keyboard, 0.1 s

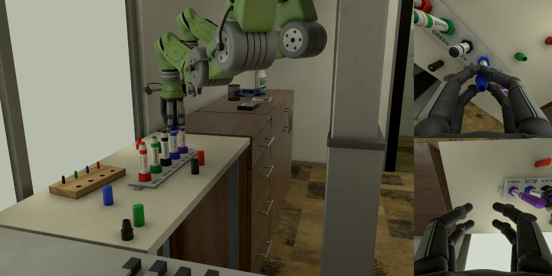R -60 193 1418, 0 100 0, -33 0 -94, 35, tips 18 -26 147, 18 26 146, -18 26 146, -18 -26 146. L -119 277 1224, 0 100 0, -41 0 91, 0, tips 19 0 144, 18 -8 148, -18 -1 144, -18 8 148. Base. Camera 398, -1 25 97, 100 2 0

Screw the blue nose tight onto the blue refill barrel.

L> thumb 0 16 6 index 0 -21 10 middle 0 -21 9 ring 0 22 10
